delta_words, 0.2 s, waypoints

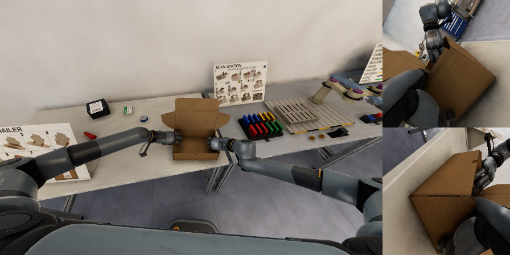R 142 630 417, 4 72 70, -100 0 5, 7, tips 17 38 123, 25 61 123, 6 62 123, -14 62 121. L -99 630 416, 27 90 36, -96 29 -1, 19, tips 17 -38 123, 26 -73 124, 6 -75 123, -15 -75 121. Base. Head 4 50. Camera 666, 0 76 65, 100 0 0

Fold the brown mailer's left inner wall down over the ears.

R right 3 down 9 away 2 tipaway 1 close 1t500501499i500501500m500501500r500501500 L right 2 down 1 away 1 tipaway 4 tipleft 3 close 19t505471486i500511498m500506499r500505499 B500500500
